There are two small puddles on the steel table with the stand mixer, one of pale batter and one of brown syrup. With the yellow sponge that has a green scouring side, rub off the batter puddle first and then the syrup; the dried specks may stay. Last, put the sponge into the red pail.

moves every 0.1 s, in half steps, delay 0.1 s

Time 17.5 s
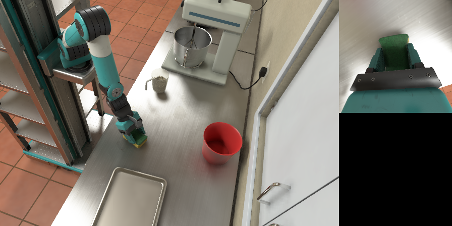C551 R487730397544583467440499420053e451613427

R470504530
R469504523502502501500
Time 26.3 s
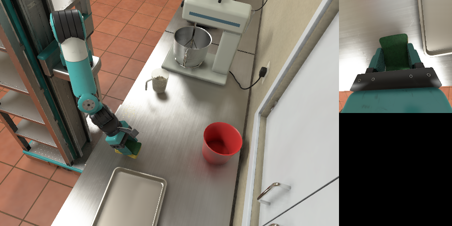C551 R484718378553583484471499404052e434612419

R585432508496498498500
R588440507496500498500
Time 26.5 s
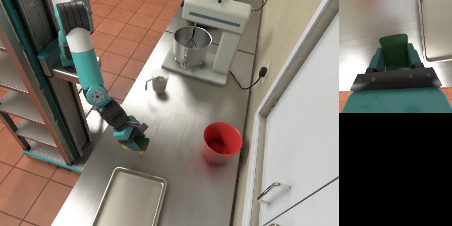C551 R495708379553583483472498404052e439607427

R593448510495500497500
R593454510494500499500
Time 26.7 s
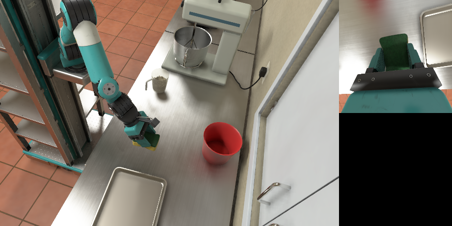C551 R502704380554582482472497404052e441606429

R598456510496502500500
R596460509496502498500
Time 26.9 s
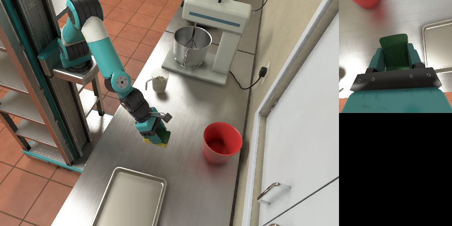C551 R513699381554582480472495404052e445606432

R598466510495502497500
R602468510494504499500
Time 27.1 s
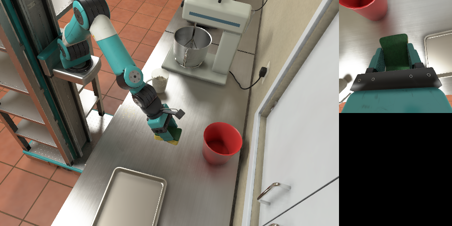C551 R524695382554581478471494404052e449607434

R602474510494504499500
R602478510495504497500
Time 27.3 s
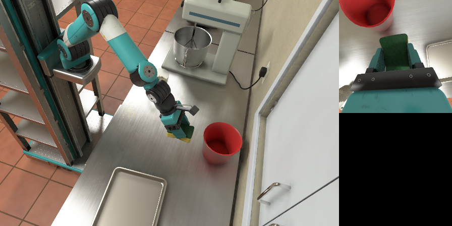C551 R535691383554581476470492405052e455609436

R606482512495504497500
R602488510
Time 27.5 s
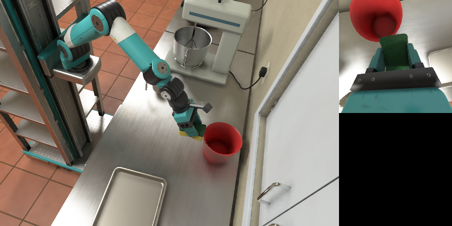C551 R547689384554580474468490406052e461613438

R600496509496502500500
R596502509496502500500
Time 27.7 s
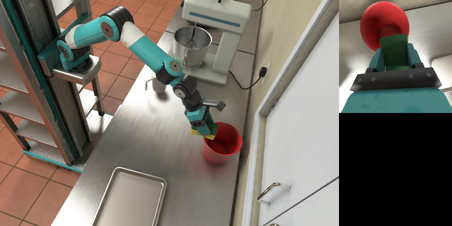C551 R558688385554580472467489406052e468618438

R573506509496502498500
R547508503
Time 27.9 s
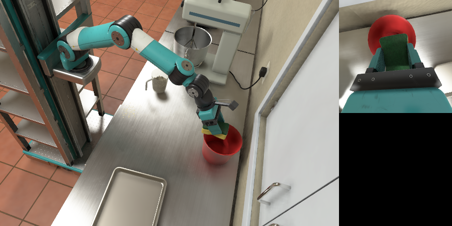C551 R568688387553579471467488406052e475626439

R525504503
hold
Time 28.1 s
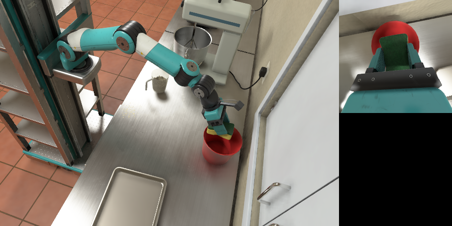C551 R572689387554579470466487407052e478631439

hold
hold
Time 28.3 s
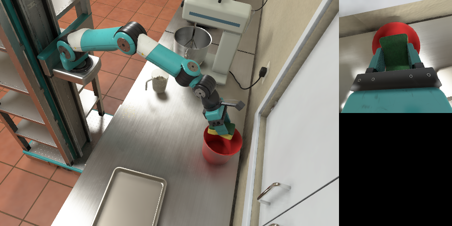C551 R572689387554579470466487407052e479632439

R507512495501500503500
R516524490504500506500
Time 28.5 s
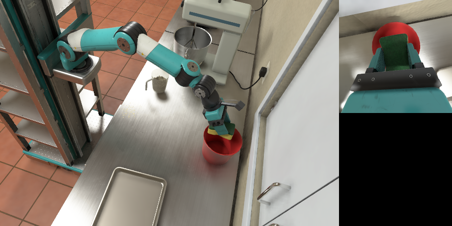C551 R572689387554579470466487407052e479632439

R524544487505500509500
R525556485505500509500
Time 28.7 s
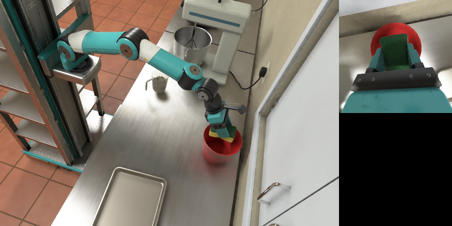C551 R575693386551581471467488406052e481637438

R521568488505500509500
R513566491
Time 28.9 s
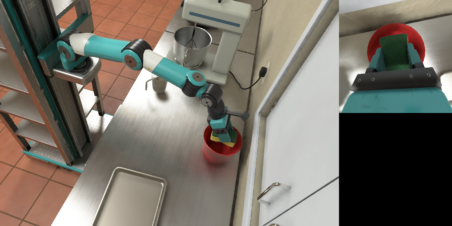C551 R577700384548583473467489406052e485647436

R509554495502500501500
R505546498
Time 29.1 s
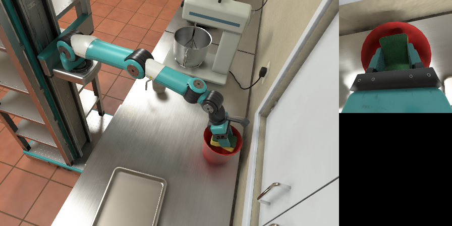C551 R579707383547584474467489406052e487657435

R503536499
R503526499500500500500
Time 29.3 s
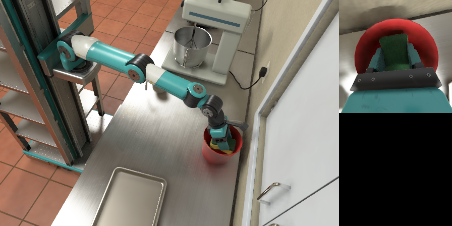C551 R579712383547585474467489406052e488662434

R503516499
hold
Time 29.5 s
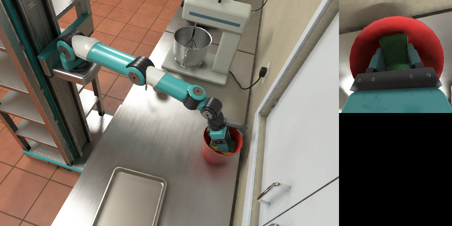C551 R579714383547585474467489406052e488665434

hold
hold
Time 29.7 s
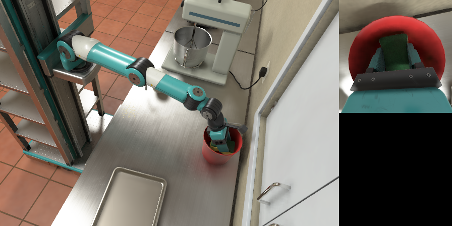C551 R579715383547585474467489406052e488667434

hold
R500500500499500502519
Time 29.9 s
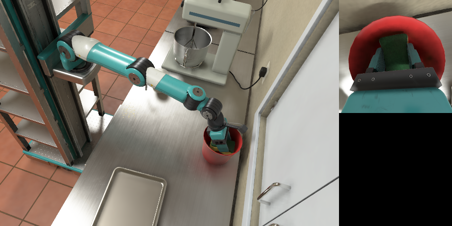C551 R579714383547585474467489406052e488667434

hold
hold
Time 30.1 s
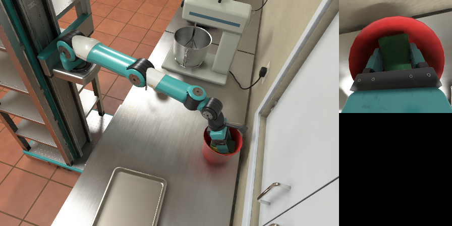C551 R580714383546585474467489406071e488668434

hold
hold
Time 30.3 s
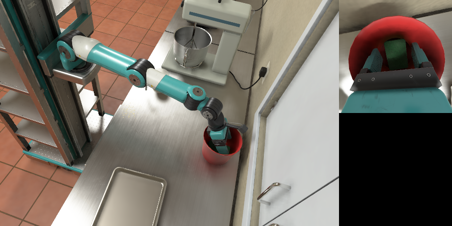C551 R579714383546585474467489406071e488669434

hold
R500492500
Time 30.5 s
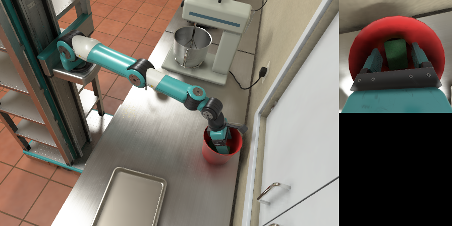C551 R579714383546585474467489406071e488669434

R497480501
R495460502499500497500
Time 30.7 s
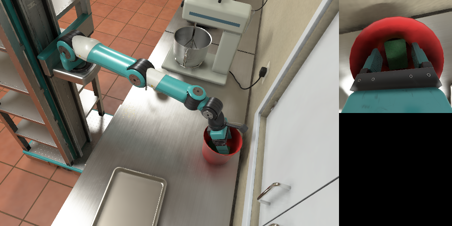C551 R579713383546585474467489406071e488669434

R494442504
R488428507499500497500
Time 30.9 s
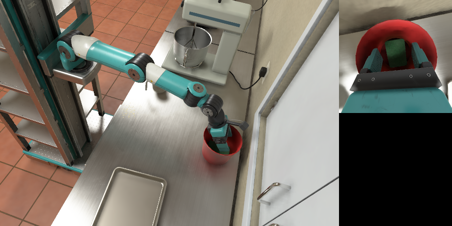C551 R579708383547584474467489406071e488662434

R476418513499500497500
R466412519498500495500
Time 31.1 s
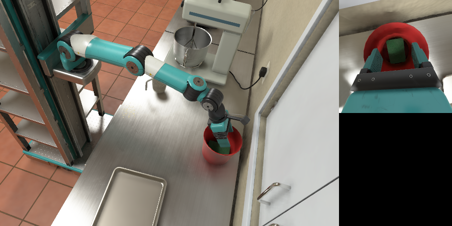C551 R577700384548584473467489406071e486653435

R460428523498500495500
R461442521497500496500
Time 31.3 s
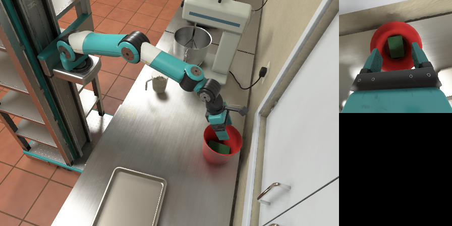C551 R573691386550582473467489406071e482640437

R470458516497500496500
R484480510
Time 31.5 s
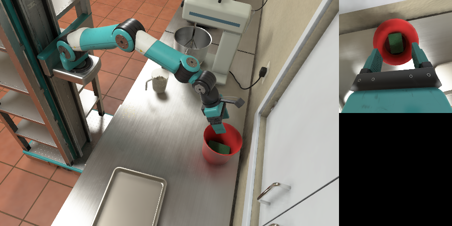C551 R569685389551581471467488406071e478630440

R494490504
hold
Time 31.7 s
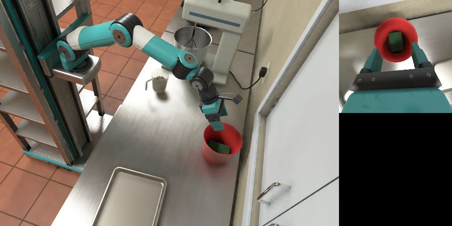C551 R568683389552581471467488406071e476626441

hold
hold
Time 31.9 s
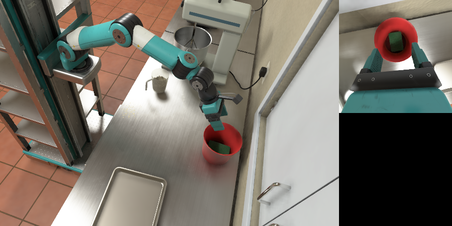C551 R568683389552581471467488406071e475625441

hold
hold
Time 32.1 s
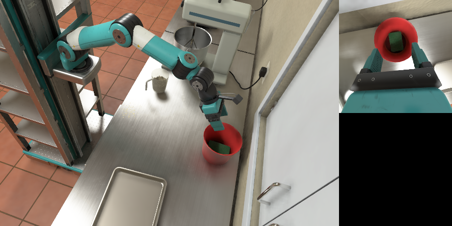C551 R568683389551581471467488406071e475626441

hold
hold
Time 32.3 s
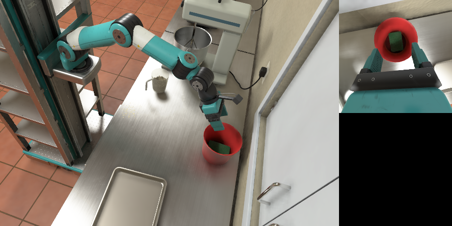C551 R568683389551581471467488406071e475626441

hold
hold
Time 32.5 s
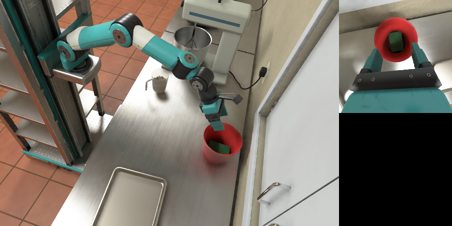C551 R568683389551581471467488406071e475626441

hold
hold
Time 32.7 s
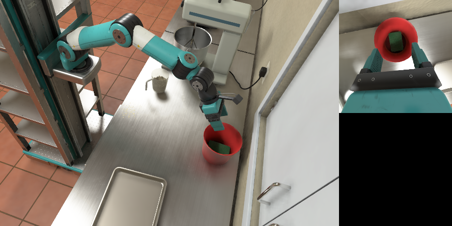C551 R568683389551581471467488406071e475626441

hold
hold
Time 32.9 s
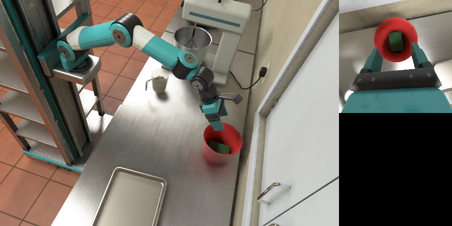C551 R568683389551581471467488406071e476626441

hold
hold
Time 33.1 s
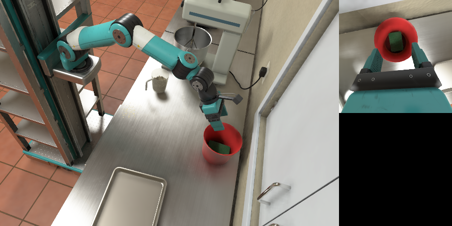C551 R568683389551581471467488406071e476626441

done
